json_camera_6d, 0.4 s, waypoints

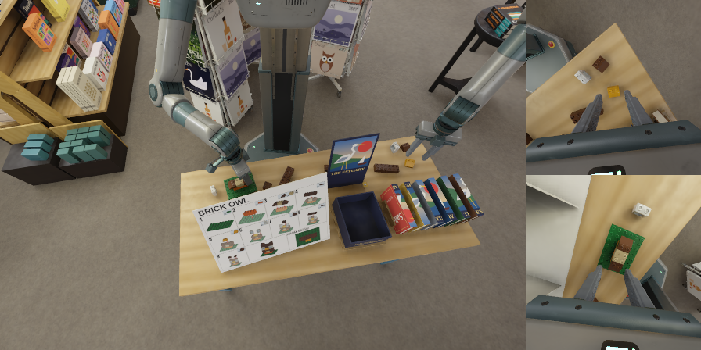R -71 5 936, 16 40 90, -51 -75 43, 52. L 627 -82 955, 5 47 88, 94 27 -20, 52. Base. Camera 910, -5 -46 -88
{"right": {"position": [-0.071, 0.005, 0.936], "rotation": [-0.847, 0.525, -0.081, -0.505, -0.751, 0.425], "gripper": 0.052}, "left": {"position": [0.627, -0.082, 0.955], "rotation": [0.328, -0.844, 0.425, 0.943, 0.268, -0.197], "gripper": 0.052}, "base": [0.000, 0.000, 0.000]}

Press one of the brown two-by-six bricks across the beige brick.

{"right": {"position": [0.084, -0.017, 0.950], "rotation": [-0.481, 0.794, -0.372, -0.875, -0.407, 0.263], "gripper": 0.052}, "left": {"position": [0.627, -0.082, 0.955], "rotation": [0.330, -0.843, 0.426, 0.943, 0.269, -0.197], "gripper": 0.052}, "base": [0.000, 0.000, 0.000]}
